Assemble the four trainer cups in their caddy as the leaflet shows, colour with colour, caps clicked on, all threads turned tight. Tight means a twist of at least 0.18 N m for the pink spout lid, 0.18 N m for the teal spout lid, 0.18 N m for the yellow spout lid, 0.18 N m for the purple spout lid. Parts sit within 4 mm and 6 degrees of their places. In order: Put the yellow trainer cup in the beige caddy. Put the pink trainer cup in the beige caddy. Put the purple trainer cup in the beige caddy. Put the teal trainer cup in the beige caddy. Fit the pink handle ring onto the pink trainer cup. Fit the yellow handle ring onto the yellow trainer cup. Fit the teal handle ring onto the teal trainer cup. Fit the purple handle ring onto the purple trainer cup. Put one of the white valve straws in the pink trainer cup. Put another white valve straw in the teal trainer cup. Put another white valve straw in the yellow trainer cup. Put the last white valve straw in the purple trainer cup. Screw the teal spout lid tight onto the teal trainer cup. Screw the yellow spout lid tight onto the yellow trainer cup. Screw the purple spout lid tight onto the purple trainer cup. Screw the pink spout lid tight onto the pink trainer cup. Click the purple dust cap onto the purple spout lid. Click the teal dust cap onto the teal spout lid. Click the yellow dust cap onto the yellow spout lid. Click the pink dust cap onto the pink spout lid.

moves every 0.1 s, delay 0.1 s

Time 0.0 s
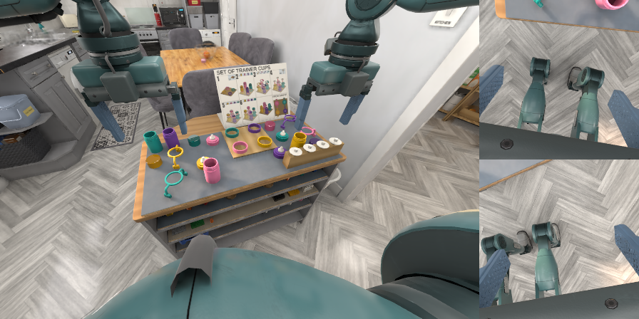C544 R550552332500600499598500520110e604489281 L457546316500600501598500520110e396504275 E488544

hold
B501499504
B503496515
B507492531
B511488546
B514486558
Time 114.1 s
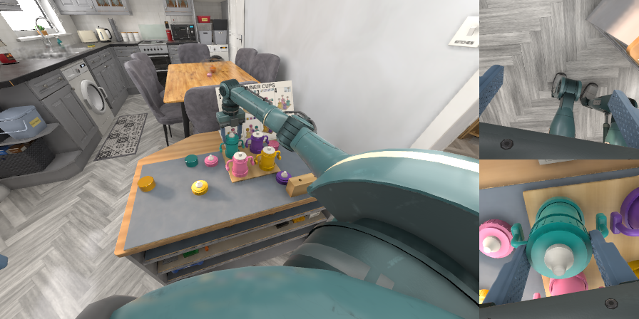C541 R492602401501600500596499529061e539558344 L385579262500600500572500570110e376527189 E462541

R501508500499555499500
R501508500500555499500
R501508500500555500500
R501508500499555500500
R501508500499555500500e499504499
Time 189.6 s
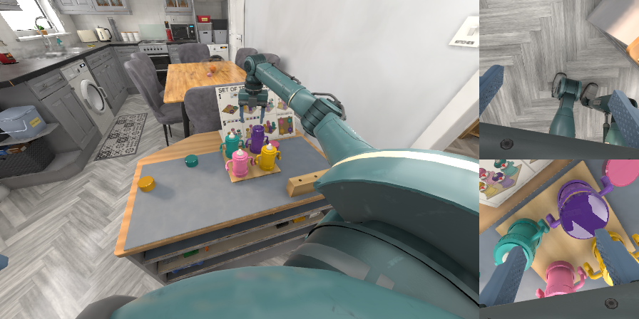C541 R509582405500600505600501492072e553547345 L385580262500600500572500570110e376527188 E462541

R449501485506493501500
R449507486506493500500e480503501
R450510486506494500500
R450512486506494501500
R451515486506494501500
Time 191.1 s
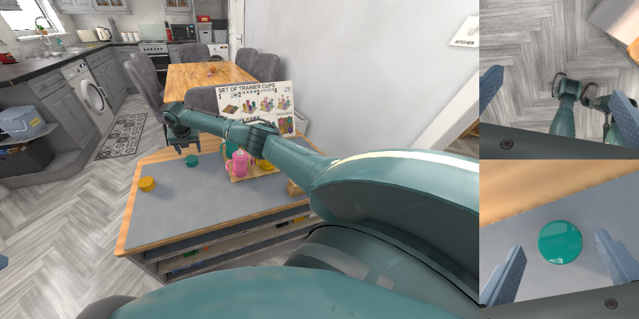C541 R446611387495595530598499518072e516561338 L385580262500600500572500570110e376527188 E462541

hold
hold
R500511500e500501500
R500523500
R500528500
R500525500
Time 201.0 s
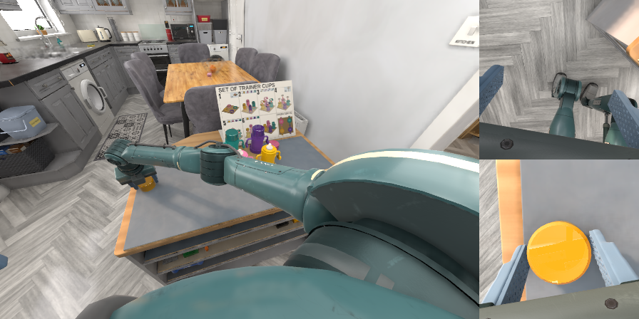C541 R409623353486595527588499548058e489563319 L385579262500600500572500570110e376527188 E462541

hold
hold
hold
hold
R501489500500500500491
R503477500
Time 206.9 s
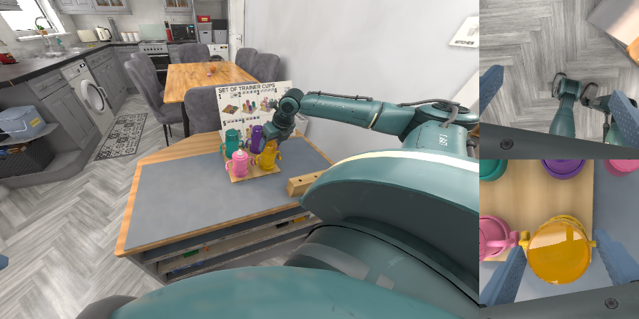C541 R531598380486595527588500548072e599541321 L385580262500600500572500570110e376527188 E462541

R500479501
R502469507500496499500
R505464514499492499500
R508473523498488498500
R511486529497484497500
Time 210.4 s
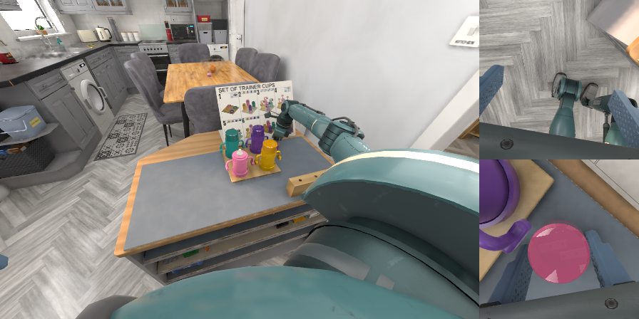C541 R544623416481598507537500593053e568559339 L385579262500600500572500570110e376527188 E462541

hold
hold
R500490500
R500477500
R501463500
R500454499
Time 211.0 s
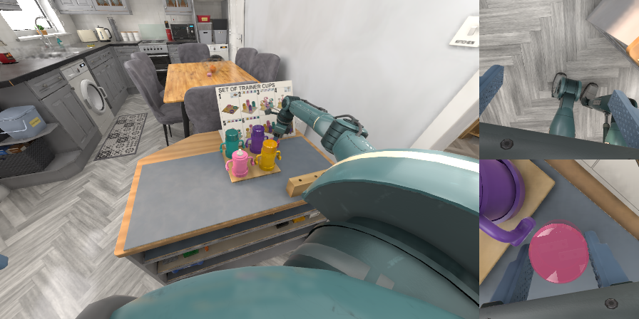C541 R544615416481598507537500593052e570557338 L385579262500600500572500570110e376527188 E462541

R500449499
R499447499
R495449494e506480501
R488454487
R478464477
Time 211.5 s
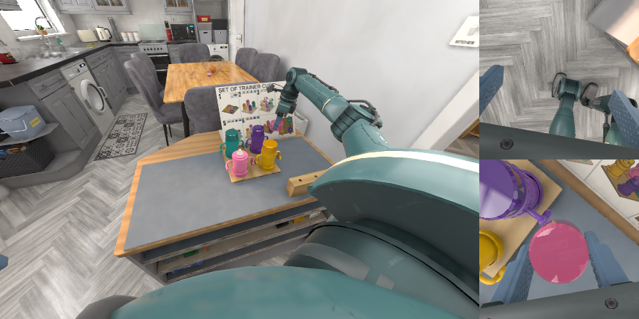C541 R542589413482598508537500593052e574547338 L385580262500600500572500570110e376527188 E462541

R470474469
R465483464
R464489462
R463495461
R462498460
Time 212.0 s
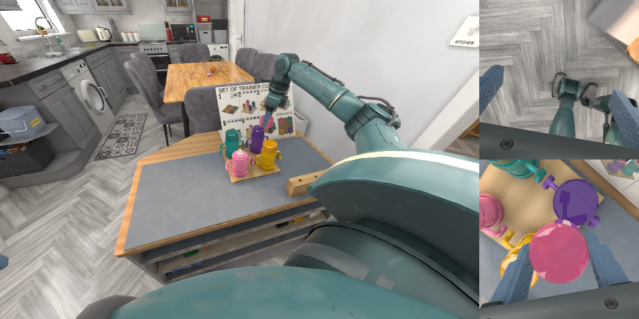C541 R524580395482598508537499593052e581547335 L385580262500600500572500570110e376527188 E462541

R462502461
R462506461
R462510462e494503503
R465514464
R473519472
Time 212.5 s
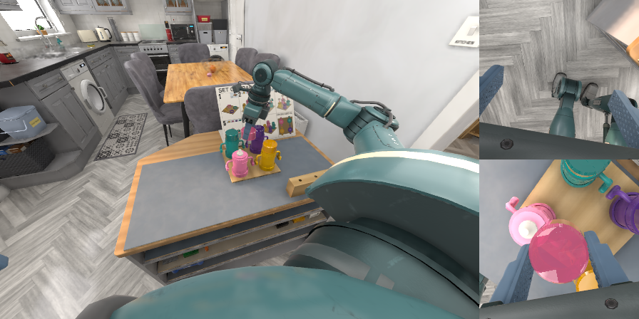C541 R505583376482598508537499593052e579549336 L385580262500600500572500570110e376527188 E462541

R482521482
R492514492
R497505497
hold
hold
R501510500
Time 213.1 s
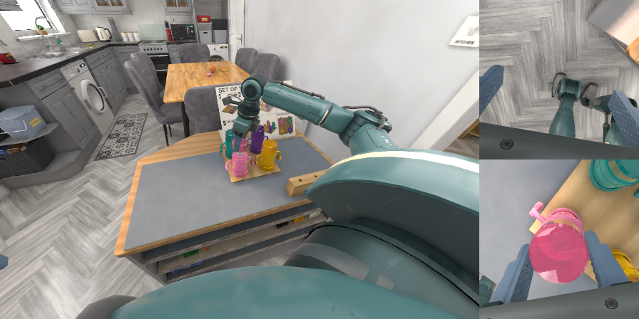C541 R501589371481598508537500593052e578551336 L385579262500600500572500570110e376527188 E462541

R502520500
R501521500
R500515500
R500511500
R500511500
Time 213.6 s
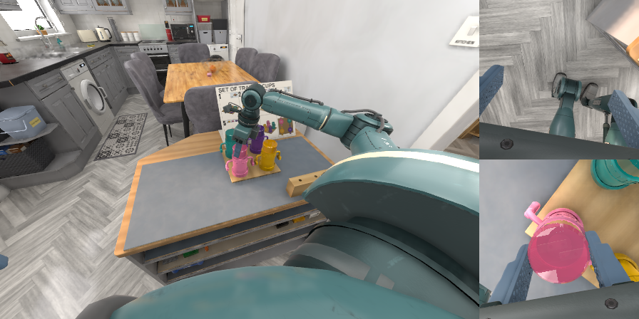C541 R501597371481598508537500593054e579553335 L385579262500600500572500570110e376527188 E462541

R501511500
R501513500
hold
R500512500
R500506500
R500500500
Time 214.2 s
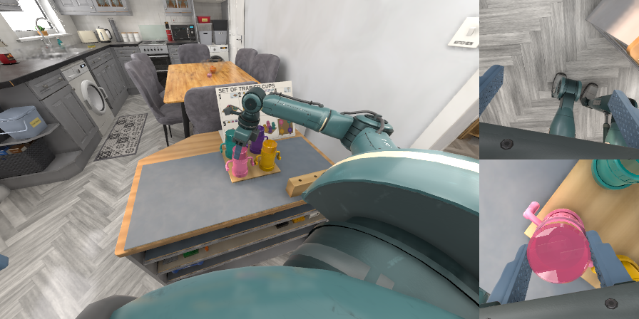C541 R501598371481598508537500593055e579553336 L385580263500600500572500570110e376527189 E462541

R500496500
R500493500
R500493500
hold
hold
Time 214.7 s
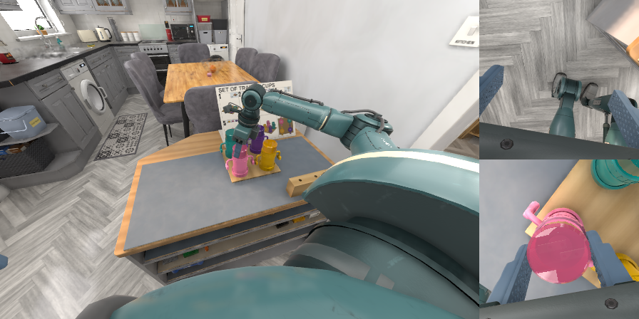C541 R501596371481598508537500593055e579553335 L385579262500600500572500570110e376527188 E462541

hold
R500503500
R500506500500500500517
R500505500
R500502500
hold
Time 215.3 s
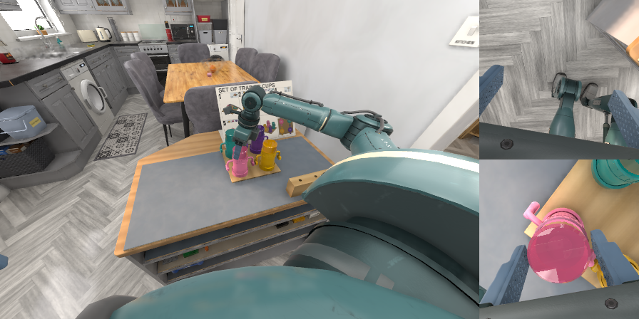C541 R501597371481598508537500593072e579553335 L385579262500600500572500570110e376527188 E462541

R500499500
R500489500
R502477501
R510466505499500499500
R521462511499500498500
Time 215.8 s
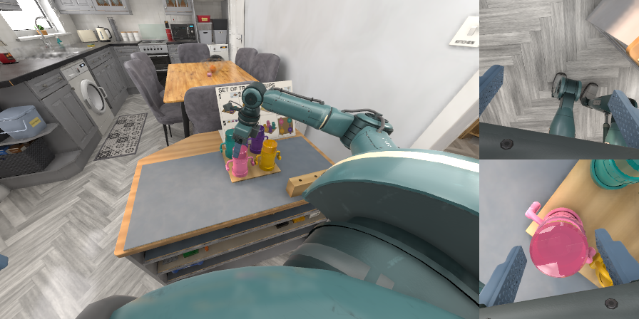C541 R502591371481598508537500593072e579551336 L385580262500600500572500570110e376527188 E462541

R534467517499500497500
R544476522498500496500
R549484525498500496500
R550488526498500496500
R550492526499500496500
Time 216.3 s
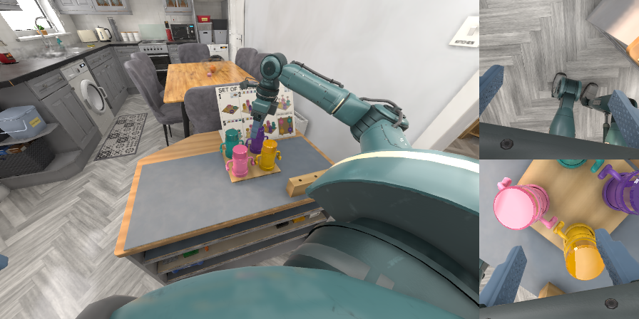C541 R522577381487599504537501593072e585546333 L385580262500600500572500570110e376527188 E462541

R551495527499500495500
R552498527499500495500
R552500526499500495500e503494499
R551502526499500495500e499494502
R549506526499500495500e496495504
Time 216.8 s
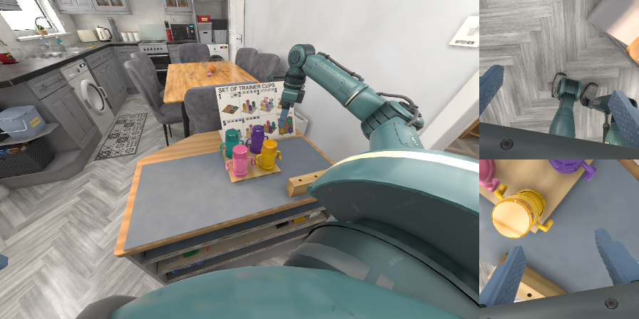C541 R548575395495600502537501593072e587543332 L385579262500600500572500570110e376527188 E462541

R541511522499500496500e494500504
R530513516500500497500e495503504
R516510508500500498500e497502503
Re500500500
hold
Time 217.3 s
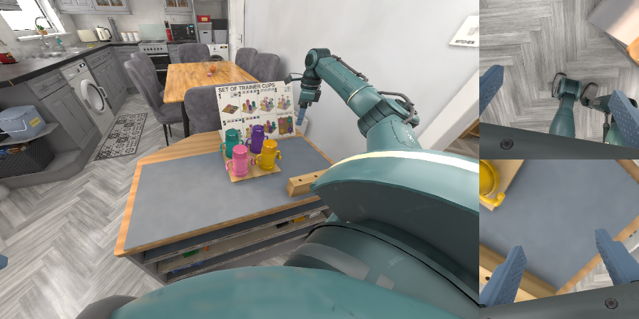C541 R564580403499600499536501593072e585543333 L385579262500600500572500570110e376526188 E462541

hold
hold
hold
hold
hold
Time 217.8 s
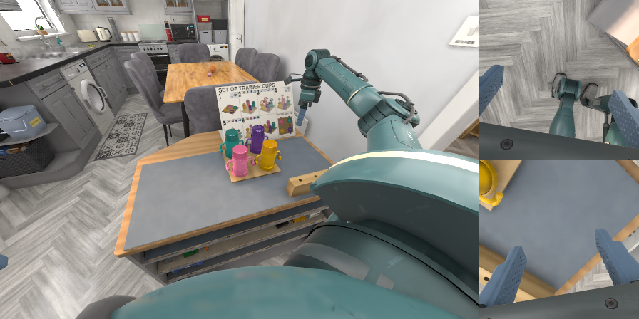C541 R564580403499600500537500593072e585543333 L385579262500600500572500570110e376527188 E462541

hold
hold
hold
hold
hold
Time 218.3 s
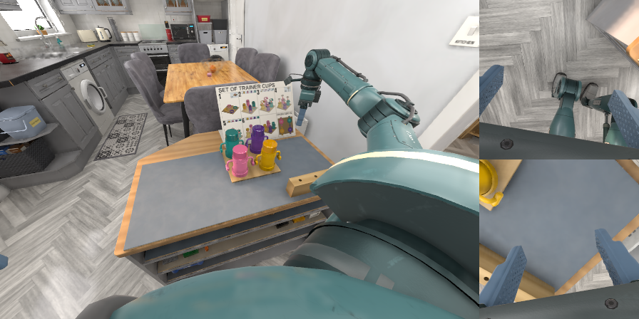C541 R564580403499600500537500593072e585543333 L385579262500600500572500570110e376527188 E462541

done
